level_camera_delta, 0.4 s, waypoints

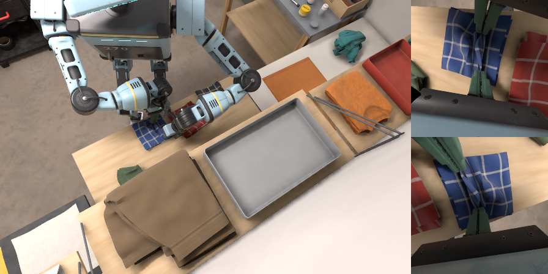R -125 1202 531, -22 91 -35, -78 -38 -50, 2. L -58 1199 457, -42 91 -1, 78 37 50, 2. Base. Camera 1988, 10 93 35, 99 -10 0

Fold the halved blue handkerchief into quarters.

R502501505501500499500 L506500504501500499502 B500500500
